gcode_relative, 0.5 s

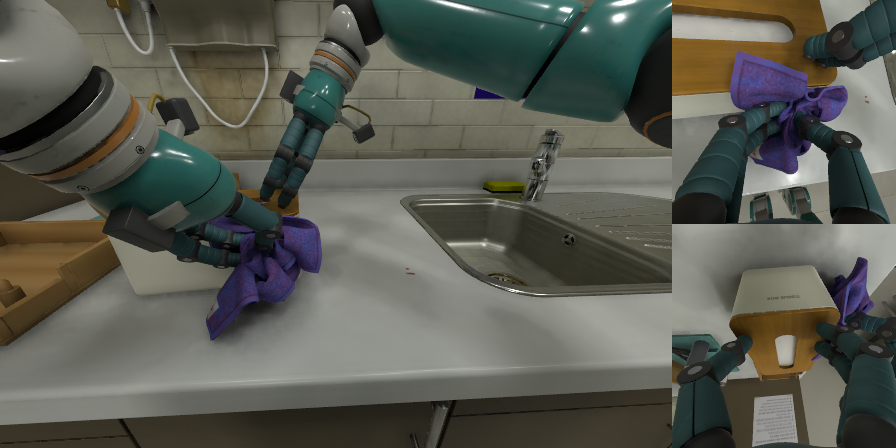R 524 28 990, -8 49 -87, -100 -6 6, 70, tips 0 -44 145, 12 43 147, -12 43 147. L 433 58 944, 59 -25 -77, -16 -97 20, 3, tips 0 14 145, 12 -5 147, -12 -8 146. Base. Head -7 24. Camera 198 -11 1072, 91 -11 -41, -12 -99 0

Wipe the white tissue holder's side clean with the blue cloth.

T1 G91 G1 X0.0 Y0.0 Z0.0 A0.0 B0.0 C0.0 S72.3
T2 G91 G1 X1.6 Y-8.7 Z-0.4 A0.0 B0.0 C0.0 S0.0
